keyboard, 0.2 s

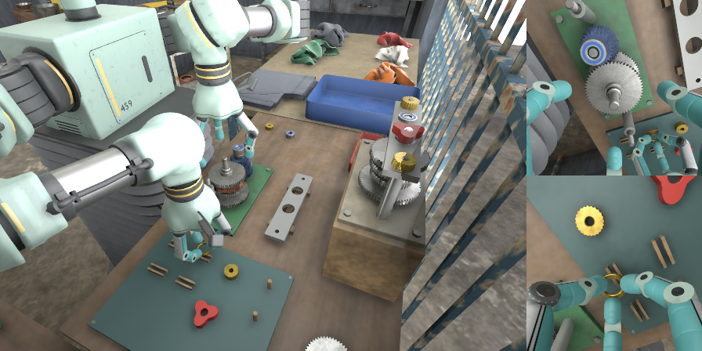R -126 449 308, 0 100 0, -99 0 -11, 17, tips 0 -17 144, 15 7 144, -15 7 144. L -89 342 475, 0 100 0, 97 0 -26, 95, tips 0 56 146, 48 -28 146, -48 -28 147. Base. Camera 494, -1 66 75, 100 2 0

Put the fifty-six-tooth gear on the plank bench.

R> a1 f8 x15 thumb 0 1 0 index -2 -2 -1 middle 1 -1 -1 L> a1 f15
